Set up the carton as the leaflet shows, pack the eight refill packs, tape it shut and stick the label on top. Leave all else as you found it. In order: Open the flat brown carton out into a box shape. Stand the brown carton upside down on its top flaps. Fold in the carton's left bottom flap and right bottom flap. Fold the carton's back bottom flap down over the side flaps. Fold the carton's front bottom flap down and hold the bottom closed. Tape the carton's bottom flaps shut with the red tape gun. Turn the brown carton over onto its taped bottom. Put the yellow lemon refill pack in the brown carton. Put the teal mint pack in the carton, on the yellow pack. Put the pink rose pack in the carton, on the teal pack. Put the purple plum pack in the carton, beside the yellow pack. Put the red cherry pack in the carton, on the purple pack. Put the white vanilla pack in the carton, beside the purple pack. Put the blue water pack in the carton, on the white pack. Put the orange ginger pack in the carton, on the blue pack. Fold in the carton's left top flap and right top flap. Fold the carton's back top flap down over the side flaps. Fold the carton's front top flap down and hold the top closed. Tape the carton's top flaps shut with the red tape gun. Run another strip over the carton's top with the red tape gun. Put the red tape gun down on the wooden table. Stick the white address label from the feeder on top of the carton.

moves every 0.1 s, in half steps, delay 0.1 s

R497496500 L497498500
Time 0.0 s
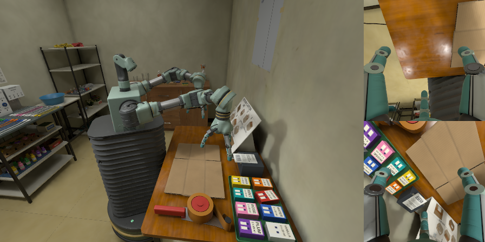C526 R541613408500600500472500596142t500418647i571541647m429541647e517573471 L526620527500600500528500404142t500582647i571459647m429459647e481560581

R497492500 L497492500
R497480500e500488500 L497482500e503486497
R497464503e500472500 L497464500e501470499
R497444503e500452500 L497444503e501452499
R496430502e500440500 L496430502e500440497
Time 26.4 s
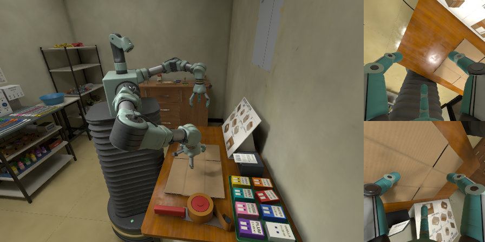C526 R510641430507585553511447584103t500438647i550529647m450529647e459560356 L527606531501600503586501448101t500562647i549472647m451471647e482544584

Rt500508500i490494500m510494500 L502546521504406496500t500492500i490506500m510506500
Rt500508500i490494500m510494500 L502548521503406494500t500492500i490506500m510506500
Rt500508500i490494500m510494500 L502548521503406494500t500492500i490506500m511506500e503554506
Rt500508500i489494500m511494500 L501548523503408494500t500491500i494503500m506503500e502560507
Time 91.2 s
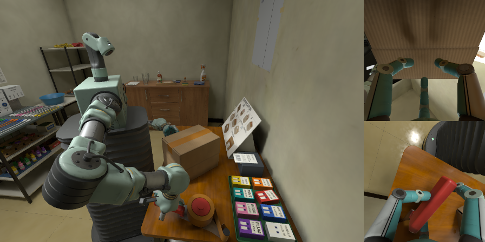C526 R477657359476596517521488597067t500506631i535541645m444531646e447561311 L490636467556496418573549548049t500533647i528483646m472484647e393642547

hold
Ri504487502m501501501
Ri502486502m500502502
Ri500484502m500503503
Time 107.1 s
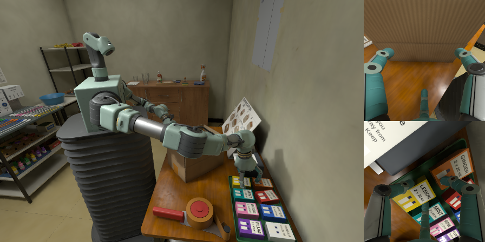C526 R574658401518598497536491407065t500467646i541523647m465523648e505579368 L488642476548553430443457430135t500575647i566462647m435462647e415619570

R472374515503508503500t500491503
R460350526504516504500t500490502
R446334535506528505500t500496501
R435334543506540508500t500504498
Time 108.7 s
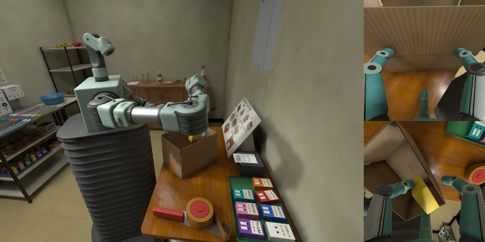C526 R513606435502600499458500409066t500467647i542524647m465522648e506555366 L488642476548553430443457429135t500575647i565462646m435462647e415619570

hold
hold
hold
hold
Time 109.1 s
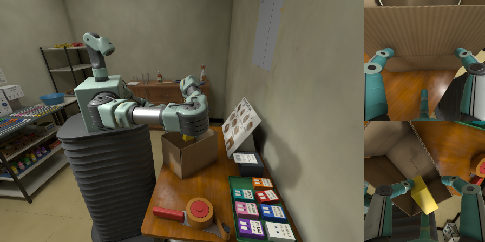C526 R508607437500600500455500411066t500467647i542524647m465522648e507556367 L488642476548553430443457429135t500575647i565462646m435462647e415619570

R481506515500496500500
R464522530500492500500
R453552539500490500500
R453584536500490500500
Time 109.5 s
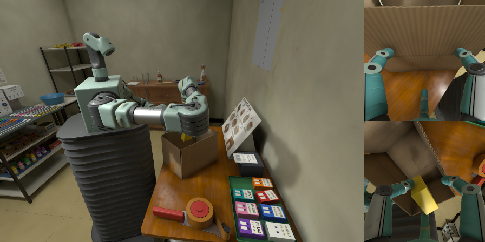C526 R505609439500600500457500410066t500467647i542524647m465522648e507557369 L488642476548553430443458429135t500575647i566462646m435462647e415619570

R463618523
R473642508
R477652498
R477650492
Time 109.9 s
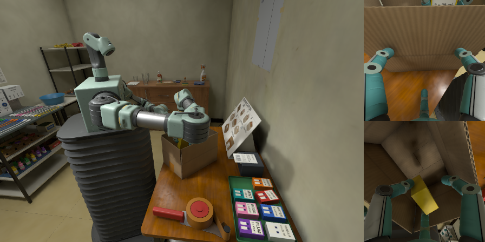C526 R500627443500600499460499408066t500467647i542524647m465522648e509568374 L488642476548553430443457430135t500575647i566462646m435462647e415619570

R473636494501500499500
R470620497
R473598500
R479578502e483560503
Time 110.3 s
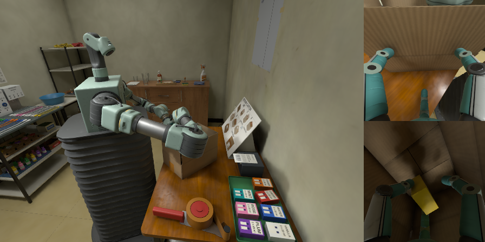C526 R496649442500600500460500408066t500467647i542524647m465522648e506583373 L488642476548553430443458429135t500575647i566462646m435462647e415619571

R485554505
R487538505
R490524502
R493514499
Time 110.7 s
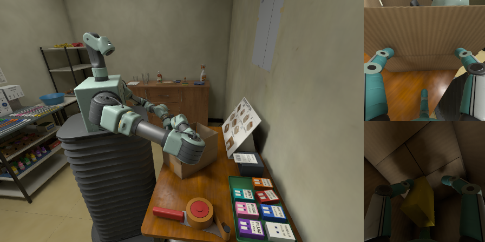C526 R494657443500600500460500408066t500467647i542524647m466522647e504590374 L488642476548553430443458430135t500575647i566462646m435462647e415619570

hold
hold
hold
Rt500496499i505503500
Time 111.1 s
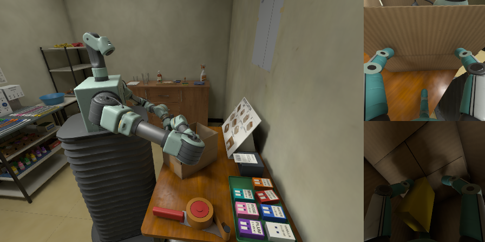C526 R493658444500600501460501408066t500467647i542524647m465522647e504591375 L488642476548553430443457430135t500575647i566462646m435462647e415619570

Rt500494499
Rt500493498
Rt500498498
Rt500503499
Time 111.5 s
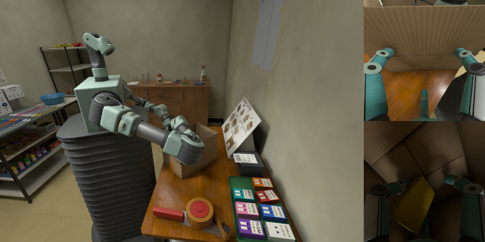C526 R493659443500600500460500408072t500459646i546526647m468518647e504592374 L488642476548553430443457430135t500575647i566462646m435462647e415619570

Rt500510501
hold
hold
Rt500506500m504495499
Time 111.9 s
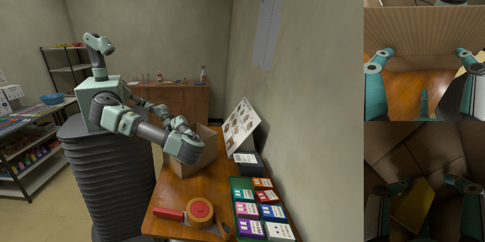C526 R493659443500600500460500408070t500462647i547527647m467519647e504592375 L488642476548553430443457430135t500575647i566462646m435462647e415619570

R499498499t500504500m505494499
hold
Rt500504499
hold
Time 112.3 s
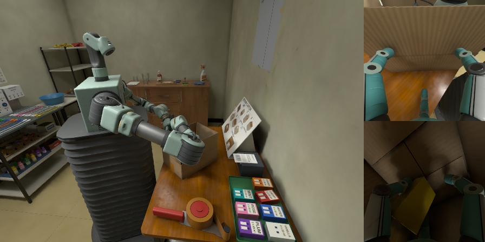C526 R493659443500600500460500408070t500462648i547527647m468519647e504591375 L488642476548553430443457430135t500575647i566462646m435462647e415619570

hold
R500496500
R499492501
R495490506
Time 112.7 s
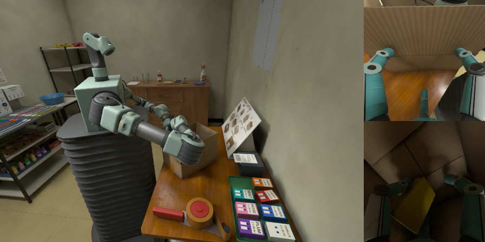C526 R493659443500600500460500408070t500462648i547527647m468520648e504591375 L488642476548553430443457430135t500575647i566462646m435462647e415619570

R492490512
R487492517
R485494519
R484496518
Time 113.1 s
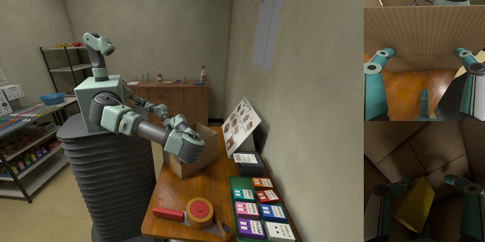C526 R492658445500600500460500408070t500462648i547527647m468520648e505591377 L488642476548553430443458430135t500575647i566462646m435462647e415619570

R486498515
R489502509
hold
R496502502
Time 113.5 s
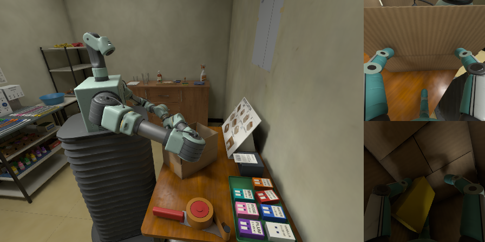C526 R491658447500600500460500408070t500462648i547527647m468520648e505592379 L488642476548553430443457430135t500575647i566462646m435462647e415619570

hold
hold
hold
R503498494
R507498490
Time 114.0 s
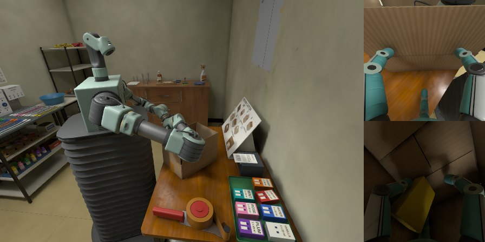C526 R490658448500600500460500408070t500462648i547527647m468520648e505592380 L488642476548553430443457430135t500575647i566462646m435462647e415619570

R509496484
R511494483
R511490483
R511488483
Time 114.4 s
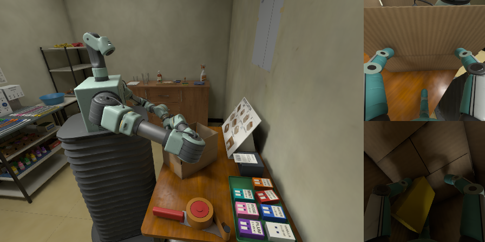C526 R492658446500600500460500408070t500462648i547527647m468520648e505592378 L488642476548553430443457430135t500575647i566462646m435462647e415619570

R511486483
R512488481
R512490481
R513492480
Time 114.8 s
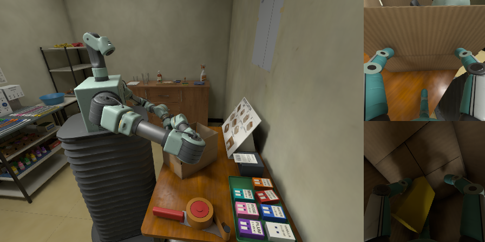C526 R494657443500600500460500408070t500462648i547527647m468520648e505590375 L488642476548553430443457430135t500575647i566462646m435462647e415619570

R512494481
R513496480
R512498481
R511500483
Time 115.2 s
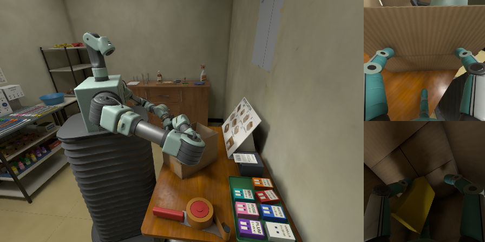C526 R496656440500600500460500408070t500462648i547527647m468520648e504589371 L488642476548553430443457430135t500575647i566462646m435462647e415619570

R507502487
R504506490
R501506496
R500506497
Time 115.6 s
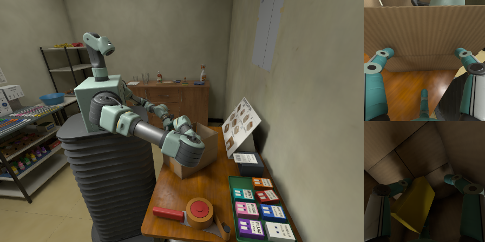C526 R498657438500600500460500408070t500462648i547527647m468520648e503588369 L488642476548553430443458430135t500575647i566462646m435462647e415619570

hold
hold
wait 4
R497498497
hold
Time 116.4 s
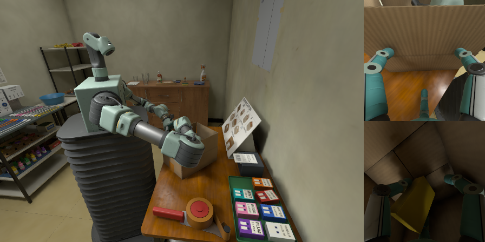C526 R498658438500600500460500408070t500462648i547527647m468520648e503589369 L488642476548553430443457430135t500575647i566462646m435462647e415619570

hold
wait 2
R497500500
R496502502
R494504503
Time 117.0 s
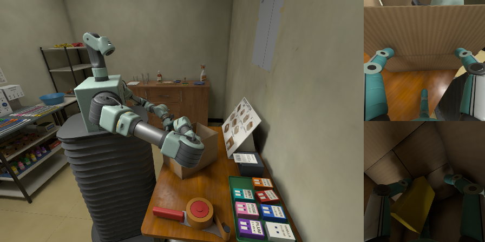C526 R498658437500600500460500408070t500462648i547527647m468520648e503589368 L488642476548553430443457430135t500575647i566462646m435462647e415619570

R495504506
R495504506
R493504507
R493504507
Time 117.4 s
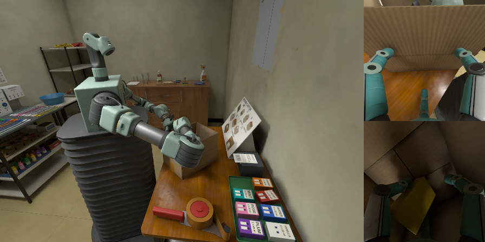C526 R497659438500600500460500408070t500462648i547527647m467520648e503590369 L488642476548553430443458430135t500575647i566462646m435462647e415619570

R493506507
R493506507
R493506507
R493506507
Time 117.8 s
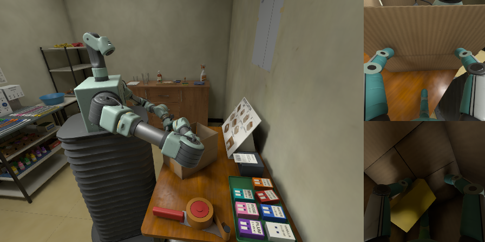C526 R496660440500600500460500408070t500462647i547527647m467520648e503591371 L488642476548553430443457430135t500575647i566462646m435462647e415619570

R493506505
R494504503
hold
hold
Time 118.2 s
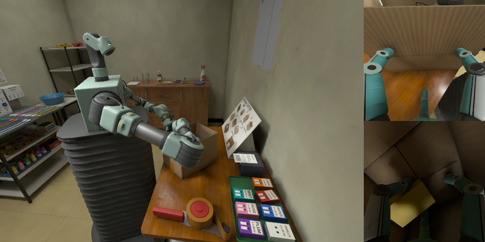C526 R495661440500600500460500408070t500462647i547527647m468520647e503592372 L488642476548553430443458430135t500575647i566462646m435462647e415619570

hold
Rt500502500m502497500
R499496499t500501500m500500501
R499494499t500499500i501501500m498501500
R499494499t500497500i503502500m497501500
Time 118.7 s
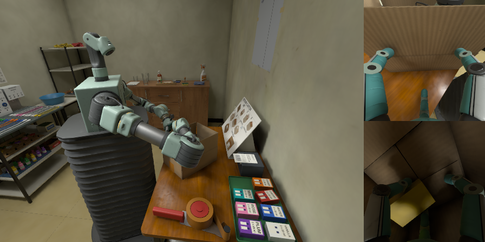C526 R495661440500600500460500408070t500462648i547527647m468520648e503592372 L488642476548553430443457430135t500575647i566462646m435462647e415619570

R499492499t500496499i504502500m496502499
R499488499t500490499i505503500m492504499
R499474499t500492499i502501500
R500456500t500495500i499500500m495502500
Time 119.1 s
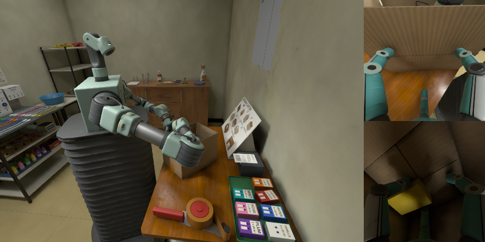C526 R495661440500600500460500408080t500456647i550529647m463522647e503591372 L488642476548553430443457430135t500575647i566462646m435462647e415619570

R503422500t500499500i496498500m498500500
R506390500t500501500i495497500
R510356504i494497500
R516334506i494497500
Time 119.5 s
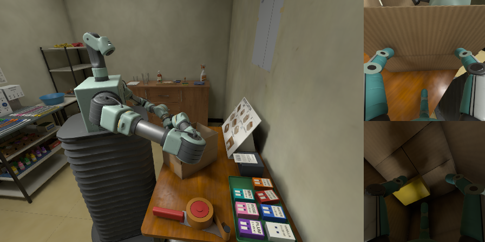C526 R496651440500600500460500408085t500452647i548528647m459524647e505586371 L488642476548553430443457430135t500575647i566462646m435462647e415619570

R529328510i495497500
R548334510
R578362499499494499500
R604392479499488499500
